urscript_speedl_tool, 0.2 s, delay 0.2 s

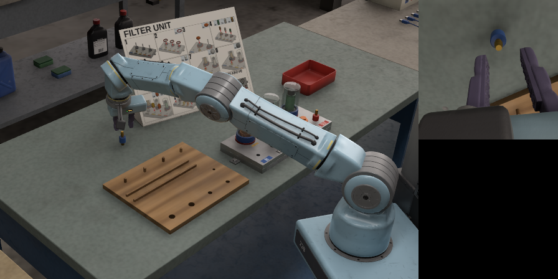R -226 994 1583, -7 98 17, 92 0 38, 32. Base. Camera 1918, 2 55 84, 100 -4 0

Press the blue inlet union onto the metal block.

speedl(in_tool([-0.018, -0.001, 0.115, 0.00, 0.00, 0.00]), a=5)
rq_move(143)
set_base([0.000, 0.000, 0.00])
